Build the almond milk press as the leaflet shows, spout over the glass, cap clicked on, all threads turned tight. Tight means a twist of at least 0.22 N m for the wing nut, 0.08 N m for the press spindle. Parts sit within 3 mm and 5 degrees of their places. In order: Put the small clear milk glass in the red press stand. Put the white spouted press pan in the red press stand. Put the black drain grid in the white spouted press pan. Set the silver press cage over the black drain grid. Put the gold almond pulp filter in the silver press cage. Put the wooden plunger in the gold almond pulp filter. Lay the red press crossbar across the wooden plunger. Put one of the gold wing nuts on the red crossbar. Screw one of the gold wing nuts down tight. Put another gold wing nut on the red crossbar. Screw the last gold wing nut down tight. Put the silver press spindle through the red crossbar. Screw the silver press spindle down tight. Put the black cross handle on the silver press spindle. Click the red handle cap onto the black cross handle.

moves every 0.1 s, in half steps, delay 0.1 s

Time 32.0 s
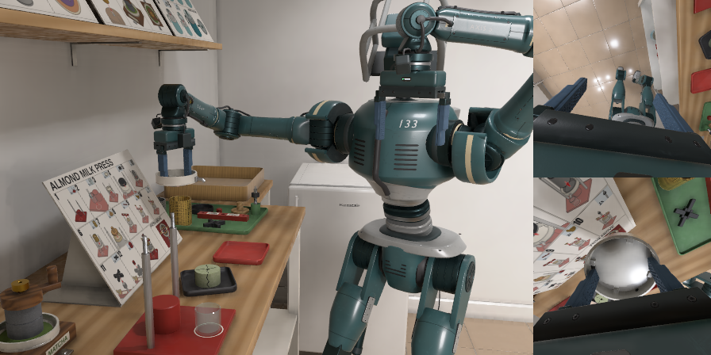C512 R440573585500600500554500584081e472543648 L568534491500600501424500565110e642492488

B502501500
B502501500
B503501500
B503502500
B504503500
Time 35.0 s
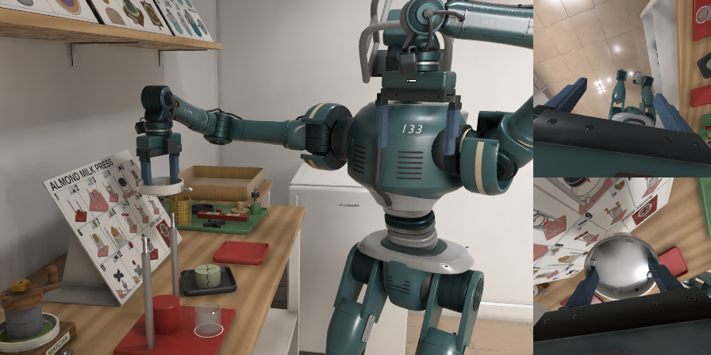C512 R435573559500600500554500584081e467543622 L563534464500600501424500565110e638492463

B507504500
B506504500
B506504500
B506503500
B505503500
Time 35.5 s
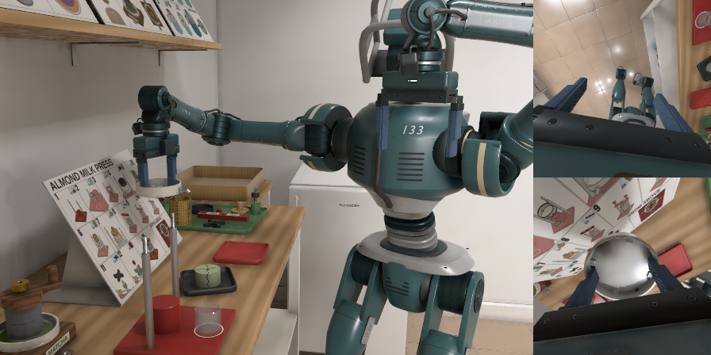C512 R435573554500600500554500584081e466543618 L563534460500600501424500565110e637492458

B504503500
B504502500
B504502500
hold
B502501500
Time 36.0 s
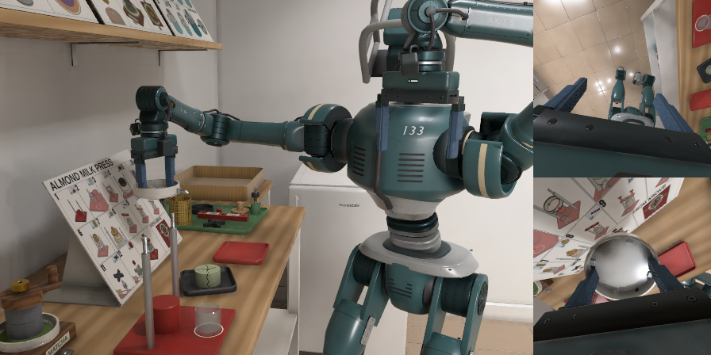C512 R434573552500600500554500584081e465543615 L562535458500600501424500565110e636492456

hold
B501501500
B503502500
B511506500
B522512500
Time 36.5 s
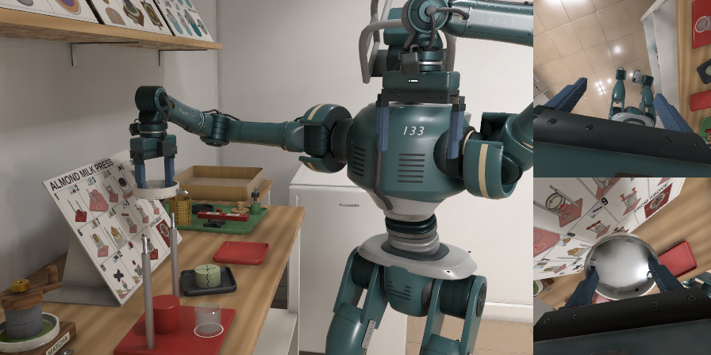C512 R434573550500600500554500584081e465543614 L562534456500600501424500565110e636492454

B529516500
B525514500
B512508500
hold
hold
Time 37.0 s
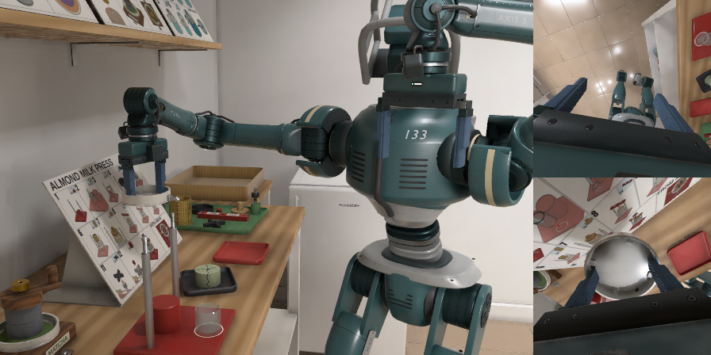C512 R431573537500600500554500584081e463543601 L559535443500600501424499565110e633492442

hold
hold
hold
hold
hold
